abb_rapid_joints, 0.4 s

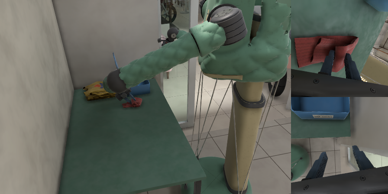R joints -35 32 30 142 38 -90 -21, 398 -511 223, 38 -7 -92, 44 -87 24, 60. L joints 68 10 -107 76 112 -71 -16, 613 -154 36, -59 -17 -79, -76 -23 61, 25. Torso joints 872. Base. Camera 303 1301 923, 12 -86 -50, -99 -10 -7
T_ROB_R: MoveAbsJ [-34.7,32.5,29.9,141.6,38.1,-90.4,-20.7], vmax, fine, tool0;
T_ROB_R: g_MoveTo 60.4;
T_ROB_L: MoveAbsJ [67.5,10.2,-107.1,75.7,112.1,-70.8,-16.2], vmax, fine, tool0;
T_ROB_L: g_MoveTo 25.3;
Set_torso [872.0];
Set_base [0.0,0.0,0.0];

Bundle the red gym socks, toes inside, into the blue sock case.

T_ROB_L: MoveAbsJ [67.9,10.3,-106.7,75.4,112.4,-71.6,-16.4], vmax, fine, tool0;
T_ROB_L: g_MoveTo 25.2;
Set_base [0.2,-0.1,0.0];
